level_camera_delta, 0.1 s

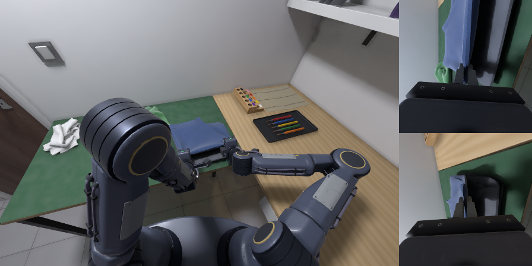R 130 586 443, -9 56 82, 18 82 -54, 7. L -59 586 382, -4 55 83, 18 82 -54, 8. Base. Head 0 49. Camera 1461, 0 75 66, 100 0 0

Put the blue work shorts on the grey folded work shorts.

R504513489503501501499 L504513488503500501498 B500500500 E500500
